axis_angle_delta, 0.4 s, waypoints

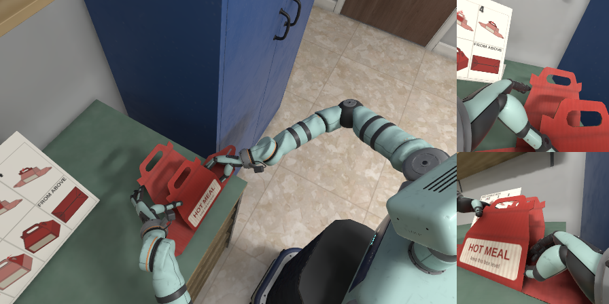R 562 10 15, 5 82 -57, 97 10 23, 18, tips 14 24 104, 18 54 105, 4 54 105. L 630 157 94, 17 -85 -50, -96 -26 11, 81, tips 13 27 93, 18 -98 100, 4 -102 98. Base. Camera 328 330 901, 25 -43 -87, -81 -58 6

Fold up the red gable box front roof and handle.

right position: 0.0 0.1 -0.7; rotation: -0.83 0.55 -0.12 0.5; gripper: 2.4; thumb: -1.0 -0.5 0.0; index: 0.0 0.1 0.0; middle: -0.1 0.1 0.1
left position: -1.9 -0.7 0.9; rotation: 0.79 0.06 -0.61 11.6; thumb: 0.0 -0.4 0.2; index: 0.0 1.3 0.5; middle: 0.0 0.2 0.1
base: 0.0 0.0 0.0
